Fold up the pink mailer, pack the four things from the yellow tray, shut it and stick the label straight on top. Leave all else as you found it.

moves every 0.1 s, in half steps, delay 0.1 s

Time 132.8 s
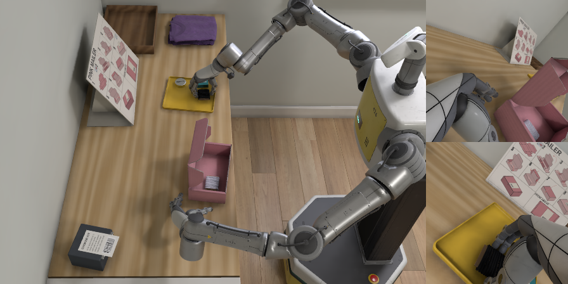C549 R500870637500600500400500492049t513518634i525583636m507583636r489583631e600787677 L494860489547541578588484455103t509508634i525389635m506389635r488389632e577818428

Rt500504499i499499499m500501499r500499500
R502498499t501510499i499499499m500502499r500499500
Rt501514498i499498499m500501499r500499499
R502492499t500511499m500498500
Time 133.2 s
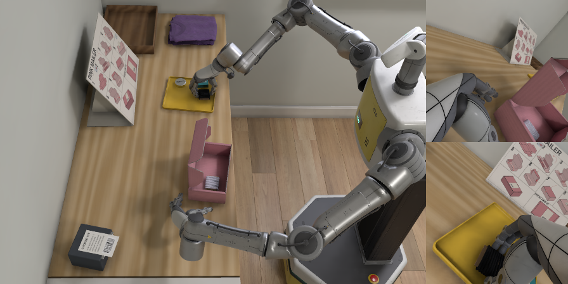C549 R500870637500600500400500492047t513519634i525582635m507583635r489581632e600787677 L494860489547541578588484455103t509508634i525389635m506389635r488389632e577818428

R502472499t500511498i500493499m500495499
R502452499t500511498i500492499r500498500
R503444498t500511498
R503452498t500511498
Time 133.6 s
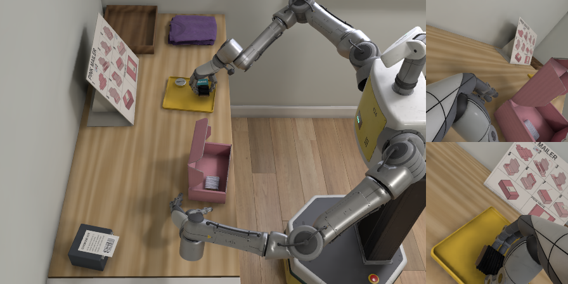C549 R500864637500600500400500492044t514521634i525581635m507581635r488581631e601784678 L494860489547541578588484455103t509508634i525389635m506389635r488389632e577818428

R502472499t500511499
R502490499500502500500t500510499
Rt500510499r500498500
Rt499510498
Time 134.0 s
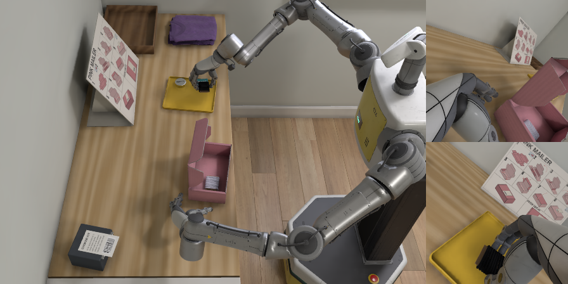C549 R500859637500600500400500493043t514521634i525580635m507581635r488581631e602781678 L494860489547541578588484455103t509508634i525389635m506389635r488389632e577818428

R505490490t499510498
R515462460t499510498
R529444428500502500500t499510498r500498499e492478495
R546460402500504500500t499510498e486492492
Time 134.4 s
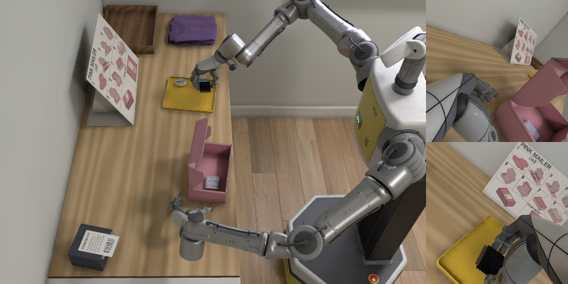C549 R502854632500600500400500493043t514521634i525580635m507581635r489580632e602779678 L494860489547541578588484455103t509508634i525389635m506389635r488389632e577818428

R556480388500506500500t499510499e477508489
R559490385500506500500t499510499r500499500 Le494498509
R559492385500506500500t499511499i499495500
R560494384499506498500t499511498e446526465
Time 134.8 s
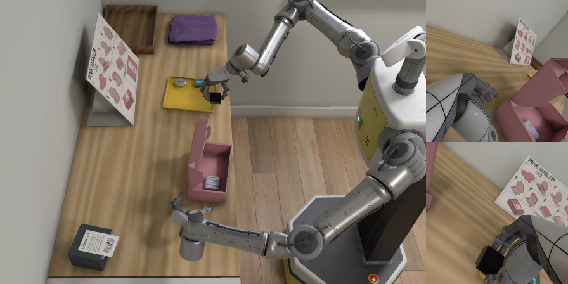C549 R514850608499600500400499498043t514521634i525580635m507580635r488580631e598780676 L494860489547541578588484455103t509508634i525389635m506389635r488389632e577818428

R557488383499506498500t499511498e438518456
R546490383501504497500t499510498i500494499
R538492381501504497500t498510498
R544492380500506500500t498510498
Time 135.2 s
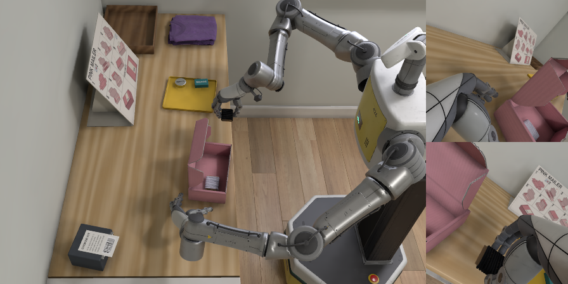C549 R524848583500600500400500502043t514521634i525580636m507581635r488580631e586785667 L494860489547541578588484455103t509508634i525389635m506389635r488389632e577818428

R548494379500508500500t498510498e418530405
R528496377500508500500t498510498e418526388
R499496376500508500500t498510498e423522378
R473502383501506497500t498510498e436514380
